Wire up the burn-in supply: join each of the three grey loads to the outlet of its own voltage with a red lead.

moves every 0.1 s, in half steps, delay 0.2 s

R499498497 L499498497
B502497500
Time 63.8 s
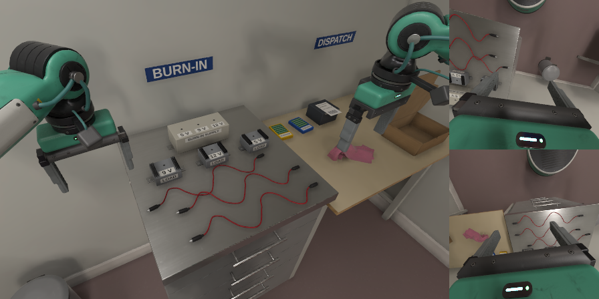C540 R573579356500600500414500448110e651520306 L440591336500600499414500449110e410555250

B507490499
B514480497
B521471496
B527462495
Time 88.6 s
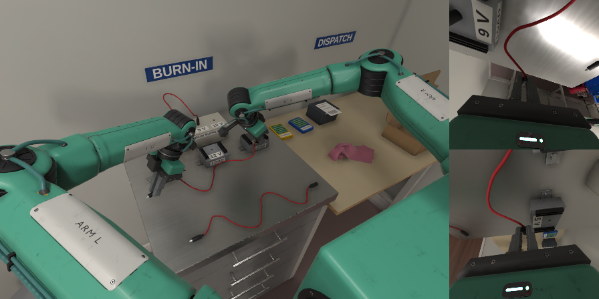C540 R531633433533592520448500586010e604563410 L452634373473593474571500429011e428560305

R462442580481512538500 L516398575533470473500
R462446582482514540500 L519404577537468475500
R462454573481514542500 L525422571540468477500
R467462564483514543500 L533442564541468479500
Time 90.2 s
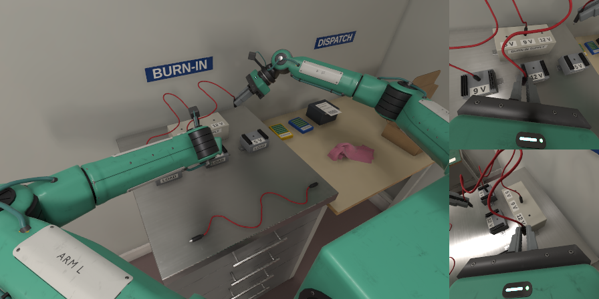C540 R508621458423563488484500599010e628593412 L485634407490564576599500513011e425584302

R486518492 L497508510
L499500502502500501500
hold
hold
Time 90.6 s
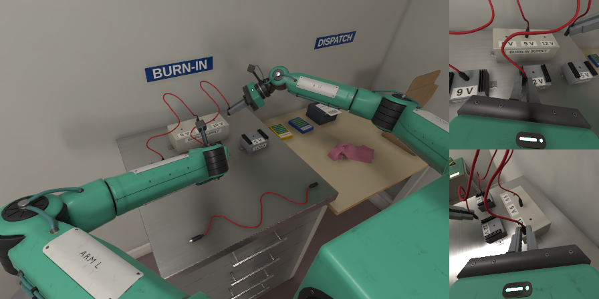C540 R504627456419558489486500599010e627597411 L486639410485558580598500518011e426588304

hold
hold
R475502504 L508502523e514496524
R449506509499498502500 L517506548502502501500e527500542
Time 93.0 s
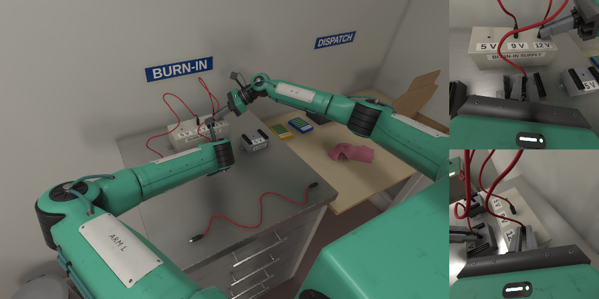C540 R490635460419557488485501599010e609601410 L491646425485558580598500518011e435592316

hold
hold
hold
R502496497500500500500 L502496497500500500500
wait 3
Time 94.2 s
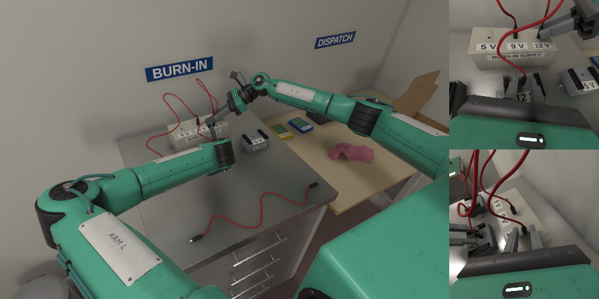C540 R490634460419558488485501599024e609600410 L491646425485558580598500518025e435592316

R522482501 L503482479498502499500
R545464502503500495500 L508466456494506499500
R564454497506496481500 L510456437480516498500
R575456489506490464500 L510454425465528497500e470414467
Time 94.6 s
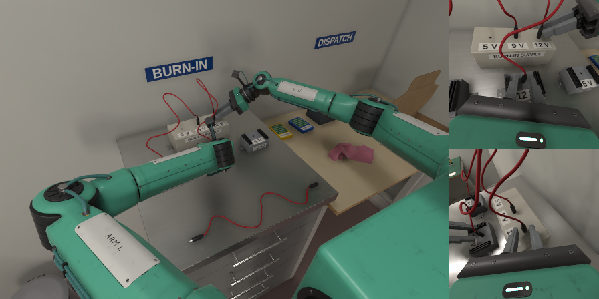C540 R496630460421560488485500599024e614598411 L492642419488561578599500514025e433590313

R577460481508490456500 L507458422455534498500
R576468471509490455500 L504466422454534500500
R578476459509490455500 L502472423454534504500
R580482451509490455500 L500476422453534506500
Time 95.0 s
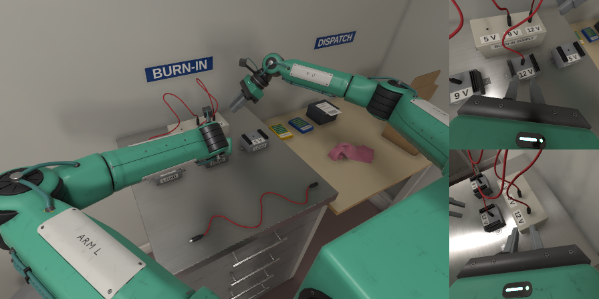C540 R513623456445582488478499598024e622584413 L493633402505582557600501490025e427572306

R582488443511490456500 L499480419454534509500
R582492436513488457500 L497484418455536511500
R582498427513488457500 L494490416456536514500
R584504419514490455500 L491494417456534517500
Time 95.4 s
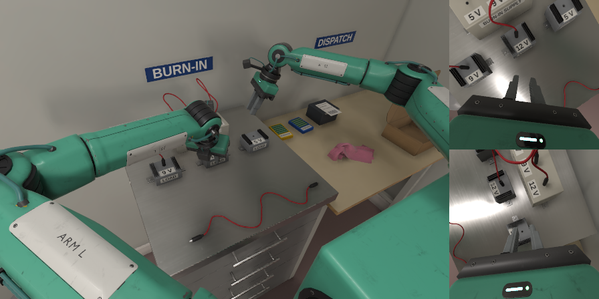C540 R530621443474596493470499595024e630573413 L492629386509596525593501465025e426562302

R584510411514490455500e522464494 L489500416458534522500
R584516407514490455500e517466494 L489506416459534525500e518476521
R584524402514490458500e512476495 L488512415460534526500e518476521
R583530400516490459500 L487518417464532528500
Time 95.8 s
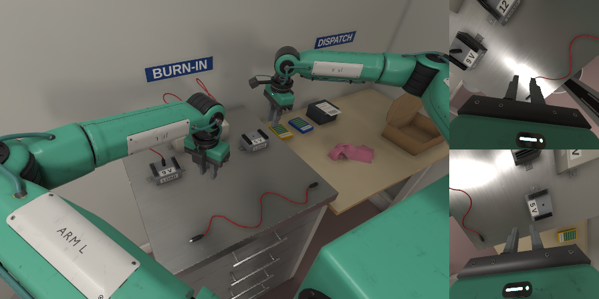C540 R546623427503600502464499593024e637565411 L490630370497600498583501444025e428557304

R580538401516490459500 L486528422466532529500
R576548400515490460500 L484534425469532531500
R569560405517490461500e458506506 L485546432472530530500
R560568412516490463500e439494507 L487556440476528530500
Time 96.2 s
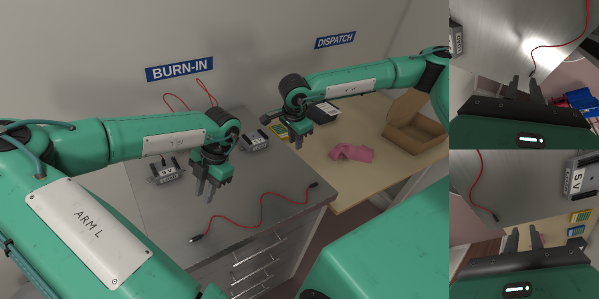C540 R564632407531594516457499590024e637563411 L486635353473594477567501426025e432554310

R545566431511492472500e435498505 L489560455481522526500
R530560455509496480500e444518506 L494556469488516518500
R516550475e468528505 L497546485493508508500
R507536488 L499532493
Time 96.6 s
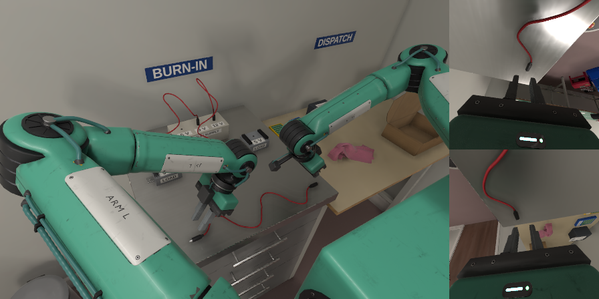C540 R574646393549583528452499588024e625564412 L484648343452583471553501415025e438559319

R503516495500500500500 L500516496
R502504497 L502504497502500501500
hold
hold
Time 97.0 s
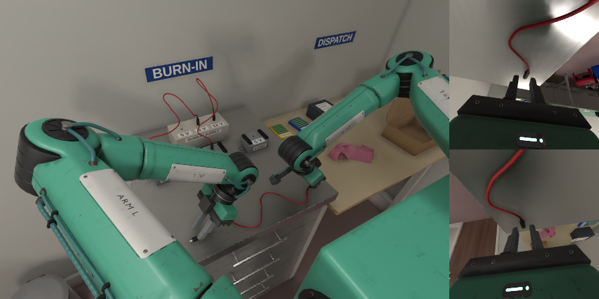C540 R575651391550582528452499588024e623567413 L484652343451582471552501415025e439562320

R502506497498500499500 L500506496498504499500
R504512497498502499500 L499514493498508499500
R504516497 L499518493
R501516498 L500516496
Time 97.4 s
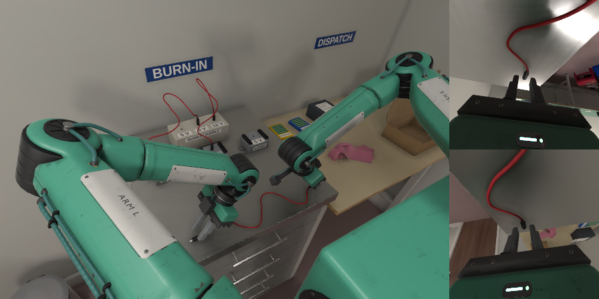C540 R575653391551582527453500588024e623568413 L484654342450582471550500413025e439563320

R499512497 L499512497
R499508497 L501508498
hold
L501502498
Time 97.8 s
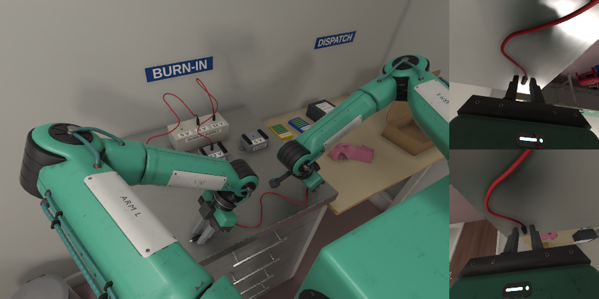C540 R575656391551582527453500588024e622570413 L484657342450582472549500413024e439565321

hold
hold
R501502498
R501504498
R501506498
hold
R501508498
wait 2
R504502500499502502495 L501500498500500500495
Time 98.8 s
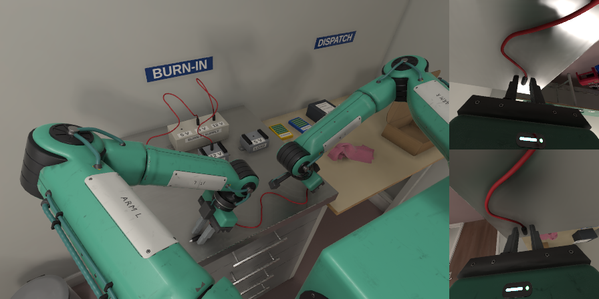C540 R575656391551582528453500588024e622570413 L484657342450582472549500413024e439565321

R508496502
hold
R503496499500500500481 L500498500501500498480
hold
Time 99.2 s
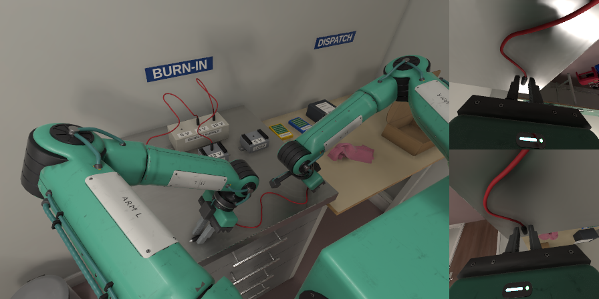C540 R576655392551582527454500589019e623570413 L484657342450582471549499413020e439565321

L499500497502500501500
hold
R501494498 L502496497
R500478500 L500478500
